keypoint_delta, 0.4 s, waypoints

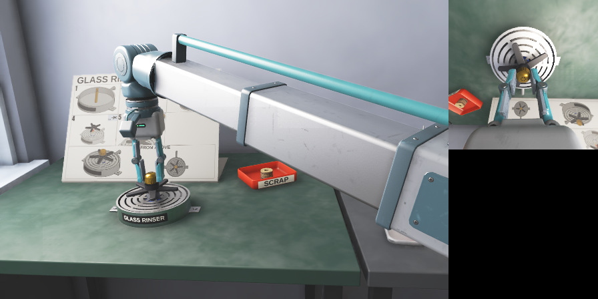R -170 278 764, 0 100 0, -100 0 8, 27. Base. Camera 362, -2 29 96, 100 6 0

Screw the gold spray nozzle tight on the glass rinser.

R500500500462500485537500514
